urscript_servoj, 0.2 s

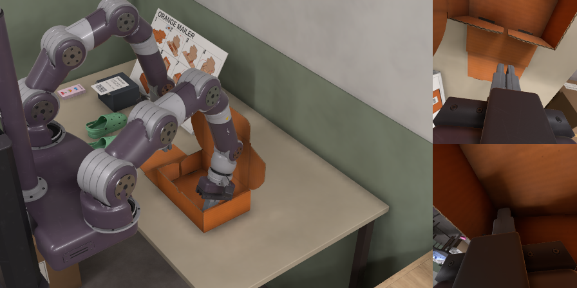R joints -14 68 4 89 3 42 -66, 387 -99 23, -39 -7 -92, 90 -22 -37, 0. L joints -3 39 22 101 -1 17 -82, 433 174 97, 2 0 -100, -100 -7 -2, 5. Torso joints 794. Base. Camera -444 -1255 1349, 48 64 -60, 80 -60 0
servoj([-0.2436, 1.1925, 0.0636, 1.5589, 0.0448, 0.7375, -1.1566]) # right
rq_move(255) # right
servoj([-0.0464, 0.6782, 0.3878, 1.7663, -0.0226, 0.2921, -1.4370]) # left
rq_move(240) # left
set_torso([0.794])
set_base([0.000, 0.000, 0.0000])

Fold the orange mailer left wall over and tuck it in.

servoj([-0.2252, 1.2702, 0.0460, 1.4775, 0.0775, 0.8367, -1.2138]) # right
servoj([0.0826, 0.7039, 0.3940, 1.7435, -0.0860, 0.2781, -1.4450]) # left
rq_move(255) # left
set_torso([0.793])
